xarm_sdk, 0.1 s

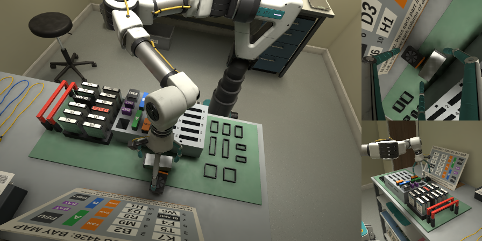R 650 -306 893, 18 -3 -98, -98 -9 -17, 135, tips 0 -74 200, 64 37 200, -64 37 200. Base. Camera 870 -250 1538, -56 -1 -83, -16 98 10
arm.set_servo_cartesian([649.7, -306.0, 893.5, -170.0, -2.3, -85.4])
arm.set_gripper_position(658)
arm.move_thumb(0.0, -74.4, 199.8)
arm.move_index(63.8, 36.9, 200.0)
arm.move_middle(-64.2, 37.0, 200.1)
base.move(0.0, 0.0, 0.0)

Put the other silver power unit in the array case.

arm.set_servo_cartesian([650.2, -305.7, 871.7, -169.9, -2.4, -85.3])
arm.set_gripper_position(660)
arm.move_thumb(0.0, -74.0, 199.8)
arm.move_index(64.2, 37.0, 199.9)
arm.move_middle(-64.1, 37.1, 199.9)
base.move(-0.2, 0.0, 0.0)
